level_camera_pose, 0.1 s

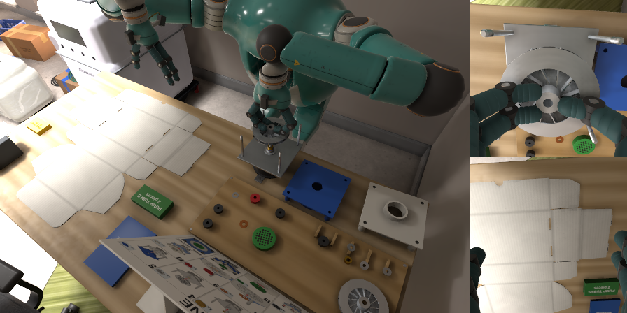R -262 449 709, 0 100 0, 83 0 -56, 126, tips 0 -75 146, 12 74 147, -12 74 147. L 57 522 523, 0 100 0, 83 0 -55, 13, tips 0 17 129, 12 -14 131, -12 -13 131. Base. Camera 1406, -5 77 64, 100 7 0
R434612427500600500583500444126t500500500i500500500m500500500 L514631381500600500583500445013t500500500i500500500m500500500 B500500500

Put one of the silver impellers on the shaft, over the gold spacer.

L514631381500600500583500445000t500494497i500506497m500506497
